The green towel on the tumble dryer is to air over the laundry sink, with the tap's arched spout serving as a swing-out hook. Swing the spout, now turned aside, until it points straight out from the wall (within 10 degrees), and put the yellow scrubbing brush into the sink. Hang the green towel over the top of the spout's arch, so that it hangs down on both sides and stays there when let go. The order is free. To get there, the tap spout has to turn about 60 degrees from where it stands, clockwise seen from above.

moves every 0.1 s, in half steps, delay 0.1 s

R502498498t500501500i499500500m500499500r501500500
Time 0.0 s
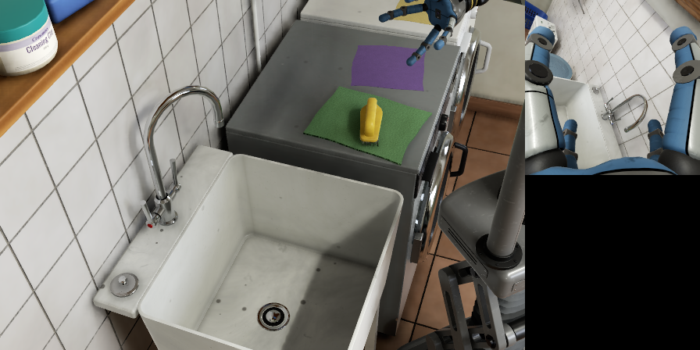C545 R558692530421510440440506580126t500427623i572500623m500572623r428500623e623669500

R504502503500502498500t500511500i489500500m500489500r511500500
R505510509499506496500t500508502i491500503m500491503r509500503
R505526521495510491500t500519503i471500504m500471504r529500504
R505540533494516487500t500501499i498500499m500498499r502500499
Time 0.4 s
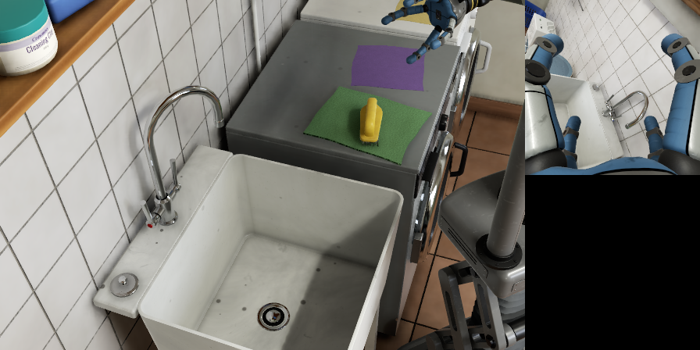C545 R558693531419511442443508582115t500436624i564500625m500564625r436500625e623669500

R508554544491522480500i503500497m500503497r497500497
R511564550489524476500t500495497i509500496m500509496r491500496
R512570554490526474500t500502500i497500499m500497499r503500499
R512572556490528474500t500520501i471500499m500471499r529500499
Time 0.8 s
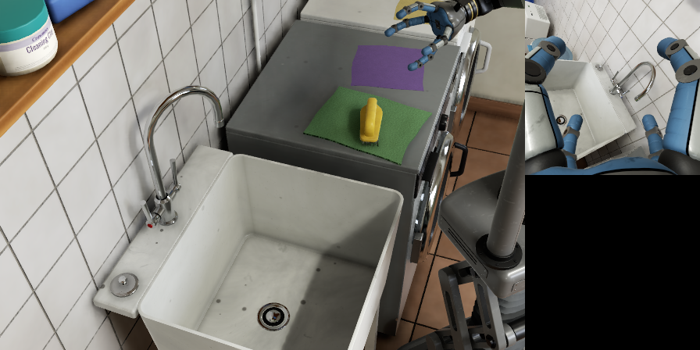C545 R560708543413522456461523589109t500438623i560500624m500560624r440500624e623670506

R512572556490528474500t500501500i501500500m500501500r499500500
R510572556490528474500
R510572556490528474500
R510572554490526474500
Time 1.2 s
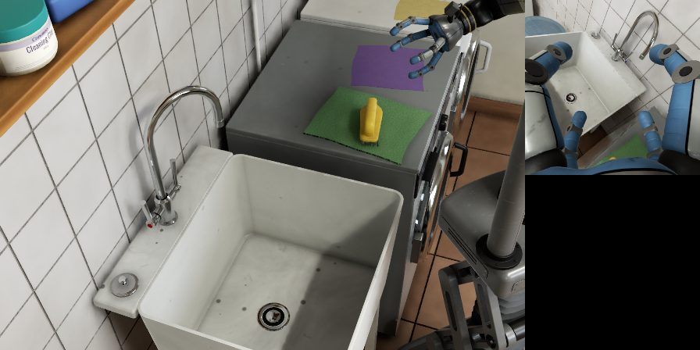C545 R562725556411536472486536592104t500441624i558500624m500558624r442500624e622671512

R510570554490526474500i503500499m500503499r497500499
R510570556490526472500t500499500
R510570556490526472500
R510570554490528472500
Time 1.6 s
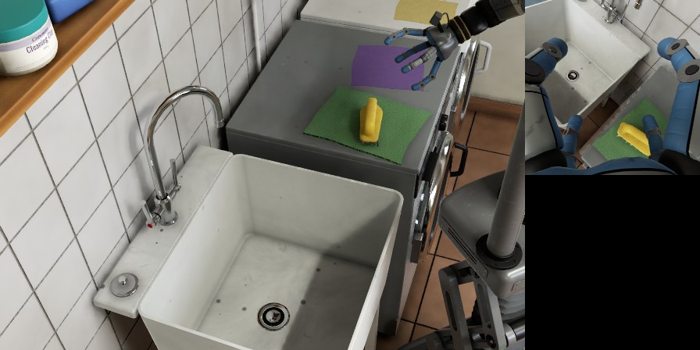C545 R564739567415549484507543590108t500439623i561500623m500561623r439500623e621674518

R510570554490528474500
R510570554490526474500
R510570556490526474500
R510570556490528472500
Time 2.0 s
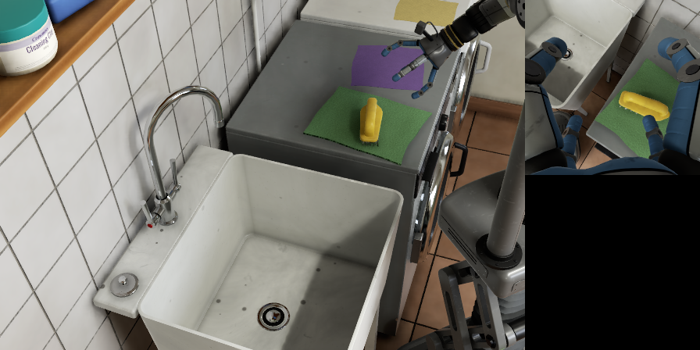C545 R566757581425566496536546581109t500439623i561500623m500561623r439500623e619679528

R508572556490528472500
R508572556490528474500
R508568554493528479500
R509560548495524481500
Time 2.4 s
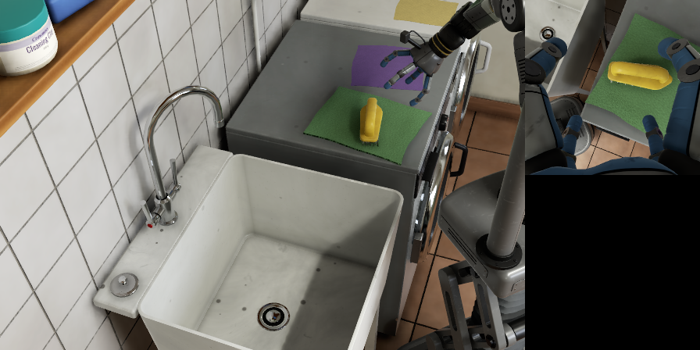C545 R568773593439579505560543567109t500439623i561500623m500561623r439500623e615687537

R507546535496518485500
R505530523499514490500
R504514513501508494500
hold
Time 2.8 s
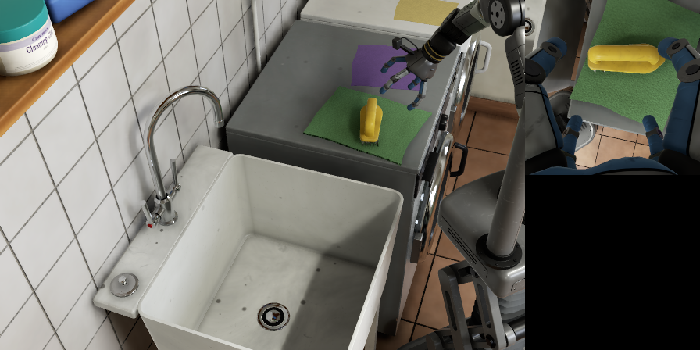C545 R569781600446584509570539560109t500439623i561500623m500561623r439500623e613691542

hold
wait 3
R503496496
hold
hold
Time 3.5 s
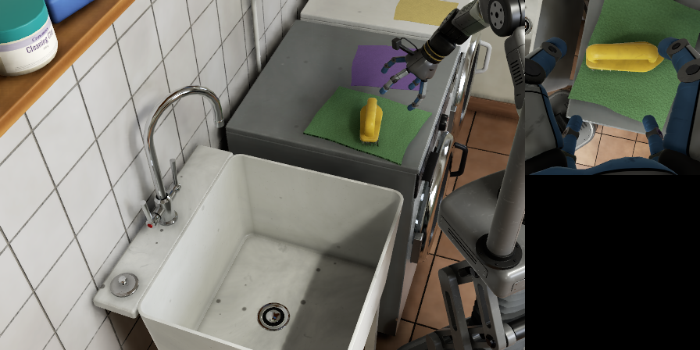C545 R569781599446584509570538560109t500439623i561500623m500561623r439500623e613691541

Rt500502500i499500500m500499500r501500500
R495510503t500506500i495500500m500495500r505500500
R484526510
R471546520i495500500m500495500r505500500
R462560527500502500500i495500500m500495500r505500500
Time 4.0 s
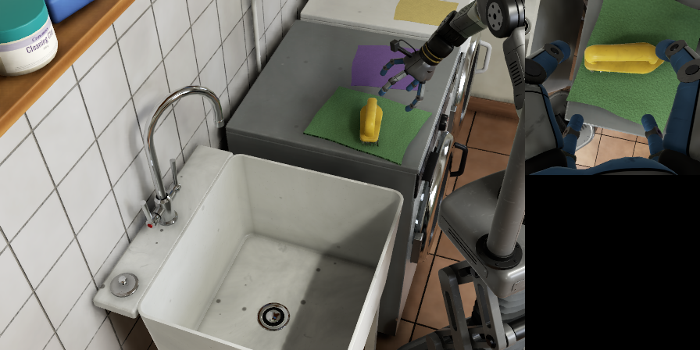C545 R566785601446584509570538560100t500444623i557500623m500557623r443500623e610696545

R458566526t500501500i495500500m500495500r505500500
R458564522t500496500i495500500m500495500r505500500
R463556515t500496500i495500500m500495500r505500500
R471546508i495500500m500495500r505500500
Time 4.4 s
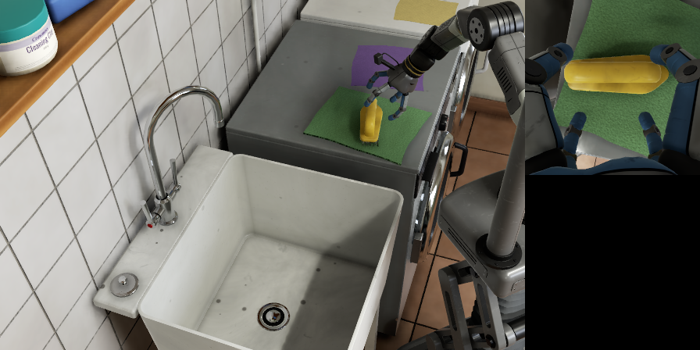C545 R557800607447584509571539559096t500443623i552500623m500552623r448500623e604709551

R479534503i495500500m500495500r505500500
R488522500500500500500i495500500m500495500r505500500
R494510501i495500500m500495500r505500500
R496502499i495500500m500495500r505500500
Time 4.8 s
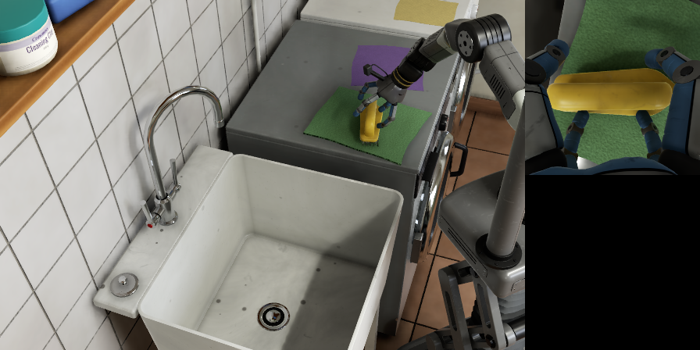C545 R553806607447584509571538559093t500441623i547500623m500547623r453500623e602714553

R498500500i495500500m500495500r505500500
R498500500i495500500m500495500r505500500
R498500500i495500500m500495500r505500500
R498500498i495500500m500495500r505500500
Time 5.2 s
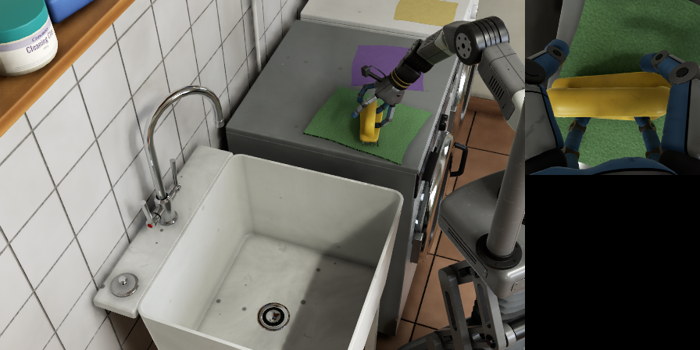C545 R552807608447584509571538559087t500441623i541500623m500541623r459500623e601716553

R498500498i495500500m500495500r505500500
R498500500i495500500m500495500r505500500
R498500500i495500500m500495500r505500500
R498500500i495500500m500495500r505500500
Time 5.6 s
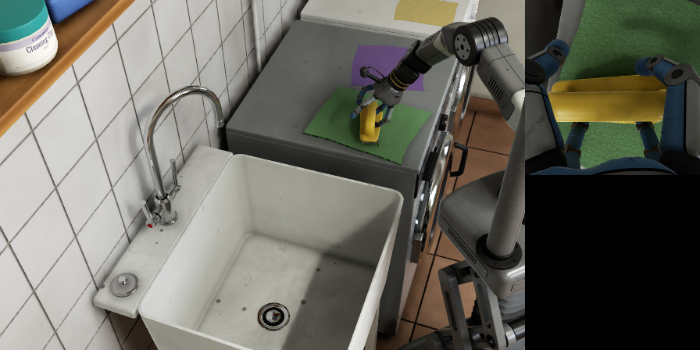C545 R551808608447584509571538559083t500441623i537500623m500537623r463500623e601716553

R498500500i495500500m500495500r505500500
R498498500i495500500m500495500r505500500
Ri495500500m500495500r505500500
R498498500i495500500m500495500r505500500
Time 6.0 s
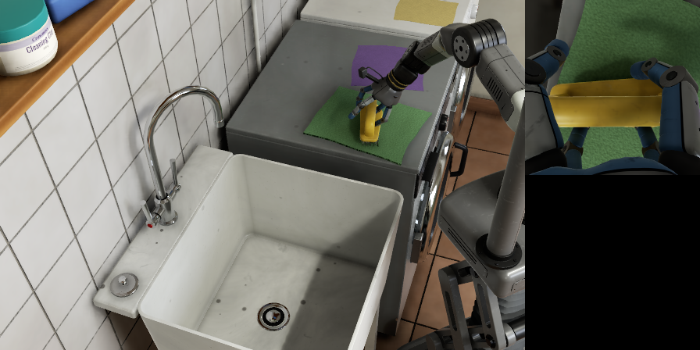C545 R550808608447584509571538559077t500441623i531500623m500531623r469500623e601717553

R498498500i495500500m500495500r505500500
R498498500i495500500m500495500r505500500
R498496500i495500500m500495500r505500500
R498494500i495500500m500495500r505500500
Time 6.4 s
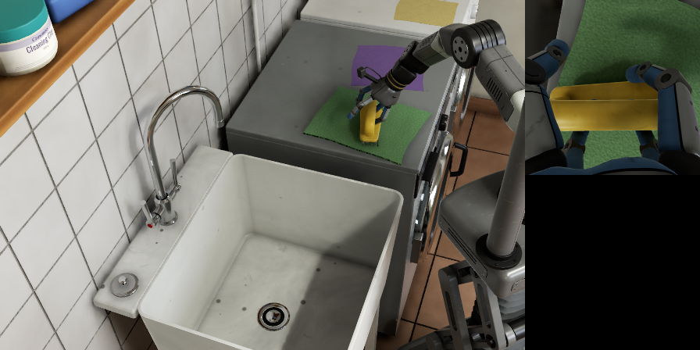C545 R549808608447584509571538559072t500441623i526500623m500526623r474500623e600717553

R500480498i495500500m500495500r505500500
R500460498i495500500m500495500r505500500
R502436498i495500500m500495500r499500500
R502418498i495500500m500499500r499500500
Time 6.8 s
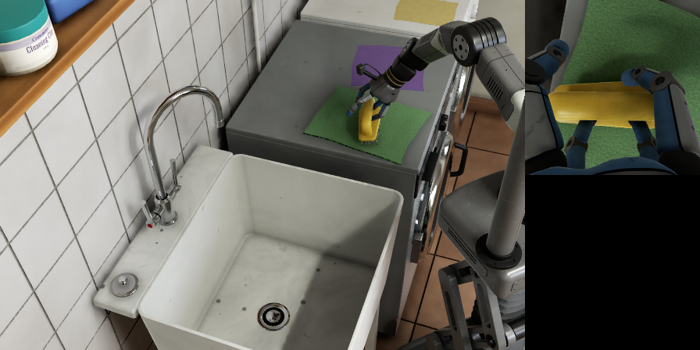C545 R548803608447584509571538559067t500441623i520500623m500521624r479500624e601713551

R504426499i495500500
R502448498i495500500
R502472498i494500500
Ri494500500
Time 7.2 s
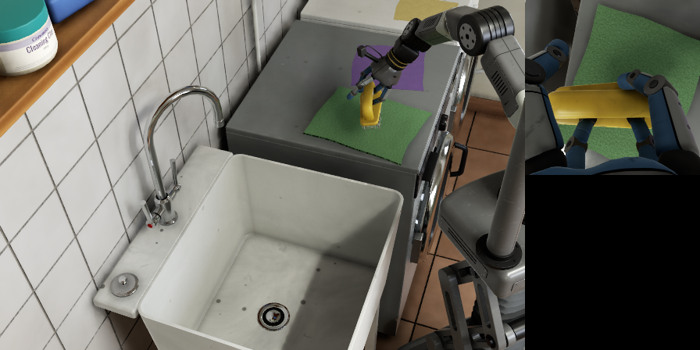C545 R549791608447584510571538559066t500441623i515500623m500520624r478500624e602706549

Rt500507500i498500499m500497499r503500499
Rt500517500i487500492m500485493r515500494
Rt500531497i473500479m500469481r531500482
Rt500539490i463500463m500460466r540500467
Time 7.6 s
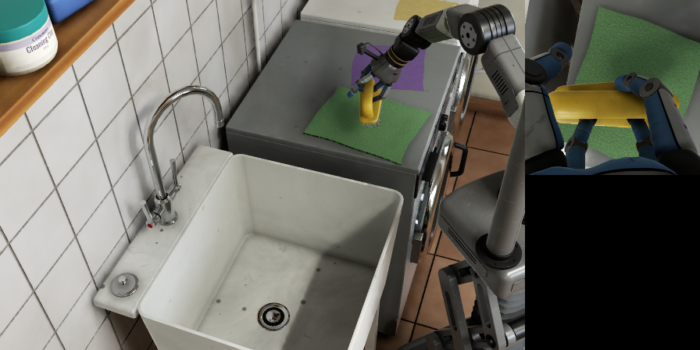C545 R548790608447584509571538559058t500447623i511500623m500518623r480500623e602706549

Rt500532489i467500465m500467469r533500470
Rt500525488i469500469m500464469r534500471
Rt500512494i460500468m500463468r534500471
Rt500502501i460500475m500465473r532500476
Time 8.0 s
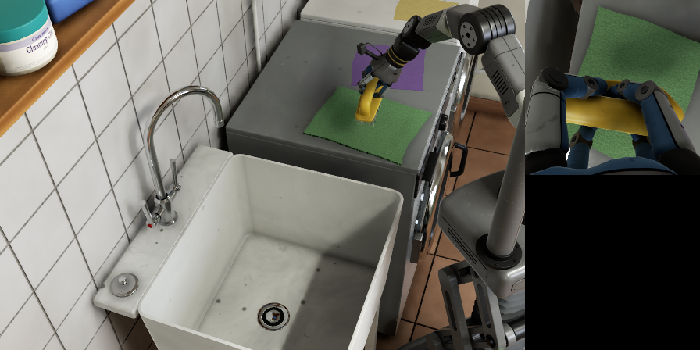C545 R548790608446584509571538559005t500488613i502500617m500506618r495500617e602706549

R497496492t500495505i463500478m500466477r530500479
R491496480500498500500t500497503i461500469m500459475r533500475
R479496461498494498500t500502500i456500460m500454469r537500470
R466498441498490498500t500508495i453500451m500450458r539500462
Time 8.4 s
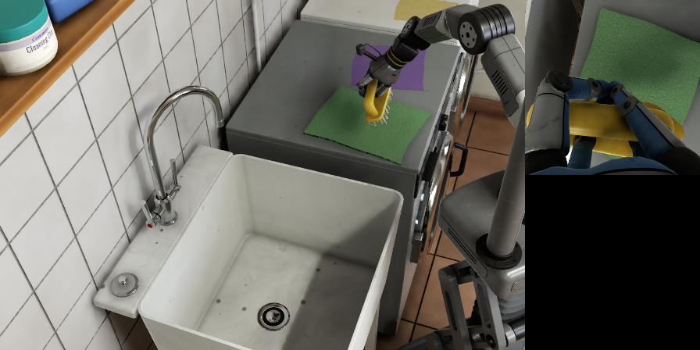C545 R547790607446584509570538560006t500487616i502500626m500507624r496500621e601705548

R471496447t500510494i450500443m500446445r541500455
R488496474t500507495m500446442r541500453
Rt500504498
Rt500499501i453500453m500449453r537500462
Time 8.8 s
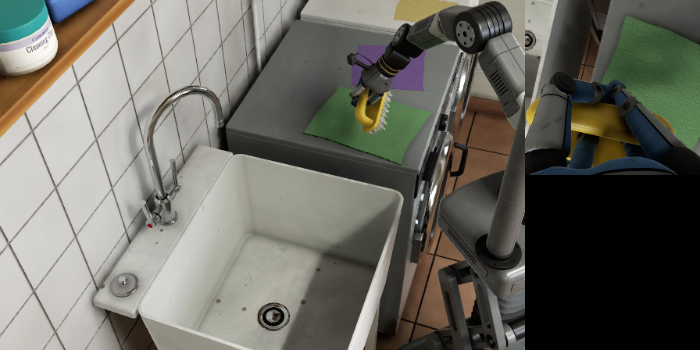C545 R542790597447585506568538563000t500493612i503500627m500507628r497500623e598701544

R501496494t500494503i457500463m500455463r533500470
R492496483500498500500t500495503i457500464
R483496465500496498500t500499500i454500457m500451457r536500465
R471496447500492498500t500505497i451500450m500448450r538500459
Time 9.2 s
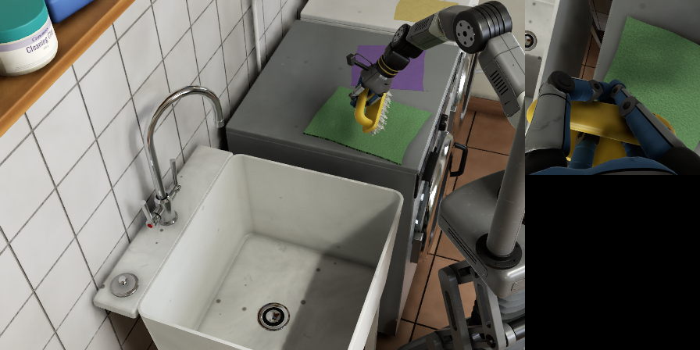C545 R540790595447585506568538563005t500488615i504500627m500507628r497500623e597700542

R460496430500490498500t500509494i449500442m500446442r540500453
R452498412498486498500i449500442
R447496403500486498500t500504498i449500443
R446496401500486498500t500501499i450500447m500447446r539500456
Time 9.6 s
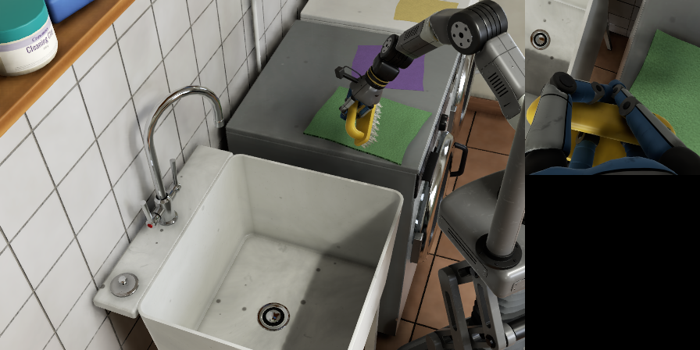C545 R532790582448585502564537568000t500493612i503500627m500506628r497500623e593697537

R448496401500486498500t500496503i455500460m500453460r534500468
R447498403500484500500t500494503i457500464m500455464r533500471
R447502403500484500500t500497502i456500461m500453461r534500468
R449508406500484500500t500502498i452500454m500450454r537500462
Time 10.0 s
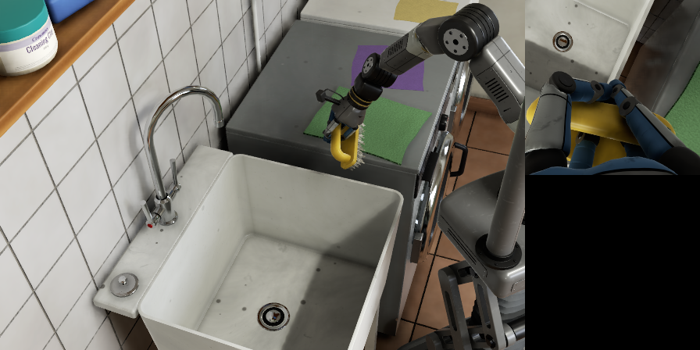C545 R518790558449586496555536575004t500489615i504500627m500507628r497500623e584693526

R451518408500486500500t500507495i449500446m500447446r539500456
R452532412500486498500t500508494i449500442m500446442r540500452
R455546417500484498500t500505497
R459556423498484498500i449500443r540500453
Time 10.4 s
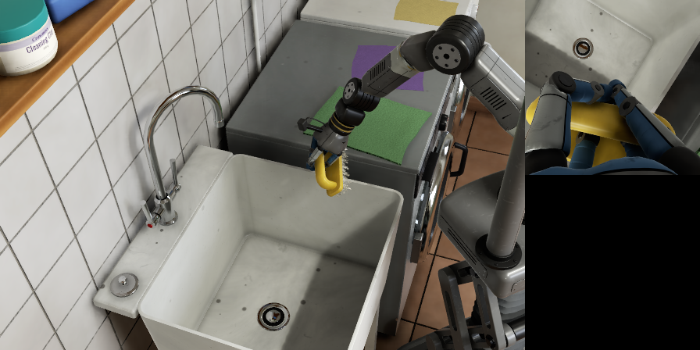C545 R509794541451587492548535580001t500493612i504500627m500506628r498500623e578696520

R463568434498484498500m500446443
R470578445500486498500t500501500i450500448m500448447r539500457
R478588458502490498500
R488598474500492498500t500503498i449500444m500447444r540500454
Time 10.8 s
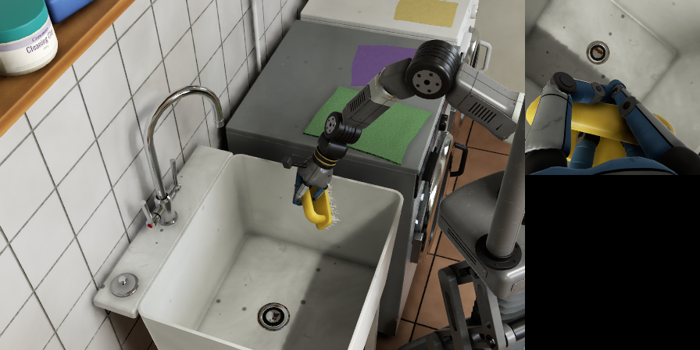C545 R499812525454588486539534586001t500493613i504500627m500506628r498500623e566711516

R494604487
R497608495500498500500t500503498i449500445
R500608498m500447445r539500455
R502608500
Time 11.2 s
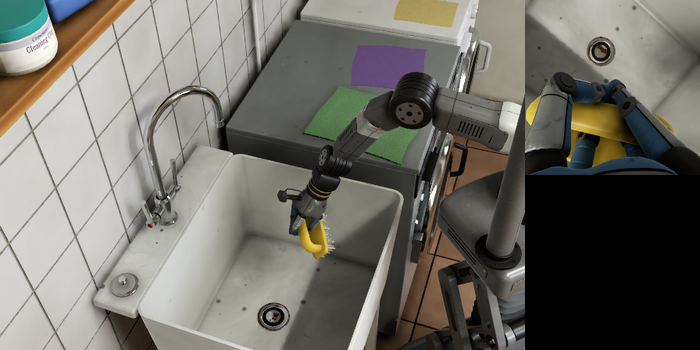C545 R497832522456588485537534587000t500493613i504500627m500506628r498500623e561727516

R504602501
R506590501t500502498
R506572499i450500446
R504550501t500502499
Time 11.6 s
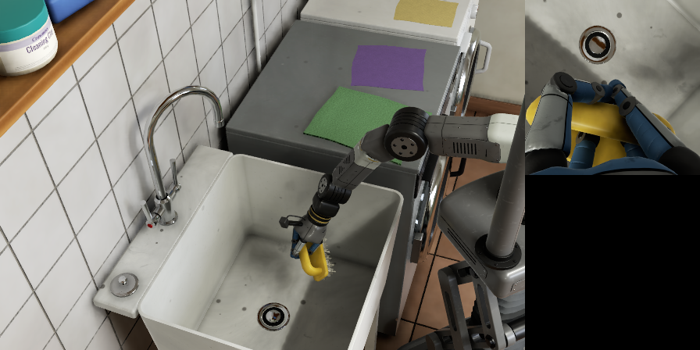C545 R498857522456588484536534587000t500493613i504500627m500506628r498500623e562753516

R502528500t500501500i451500449m500448449r538500458
Rt500495503i456500462m500454462r533500469
Ri457500464m500455464r532500471
Rt500497502i456500461m500453461r534500468
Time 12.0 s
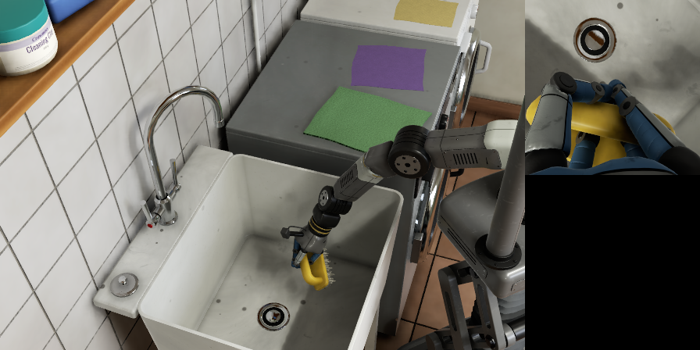C545 R498863522455588485536534587002t500491614i504500627m500507628r497500623e564759515

Rt500503498i452500454m500450454r537500462
Rt500507495i449500446m500447446r539500456
Rt500508494i449500442m500446442r540500453
Rt500505497i449500443m500446443
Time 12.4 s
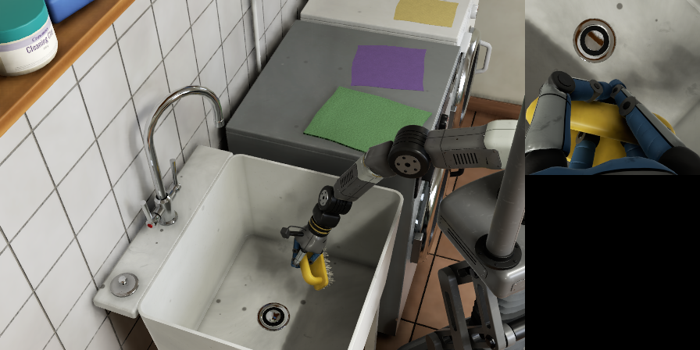C545 R498863522455588485536534587001t500492613i504500627m500507628r498500623e564759515

R504496501t500501499i450500447m500448447r539500457
Rt500496503i455500460m500453460r534500468
Rt500494504i457500464m500455464r532500471
Rt500497502i456500461m500453461r534500468
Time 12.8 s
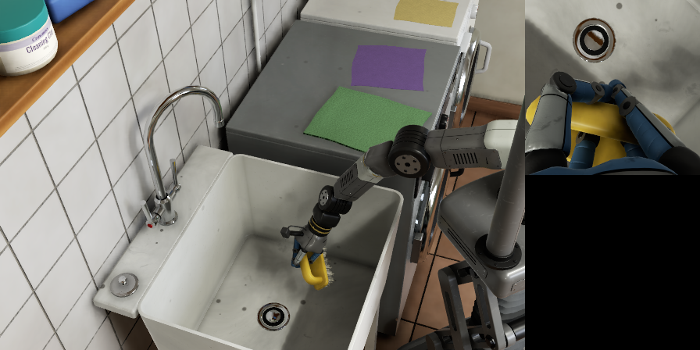C545 R498863522455588485536534587001t500492613i504500627m500507628r498500623e564759515

Rt500502498i452500454m500450454r537500462
Rt500507495i450500447m500447447r539500457
Rt500508494i449500443m500446442r540500453
Rt500505497i449500443
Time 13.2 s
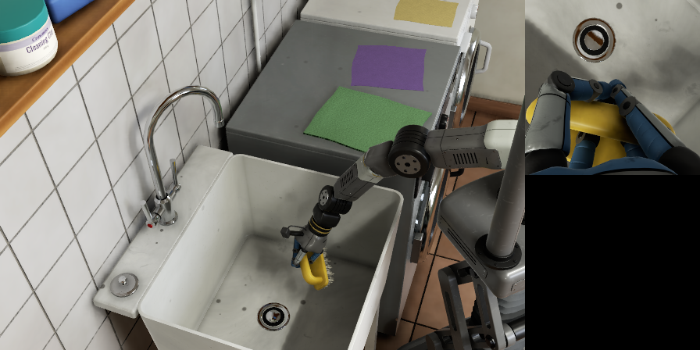C545 R498863522455588485536534587001t500492613i504500627m500507628r498500623e564759515

R502500498t500501500i450500448m500448448r539500458
R502510498t500496503i456500461m500453461r534500468e498514500
R504528499t500495504i457500464m500455464r532500471e498528500
R504544499t500497502i455500461m500453461r534500468e500548500
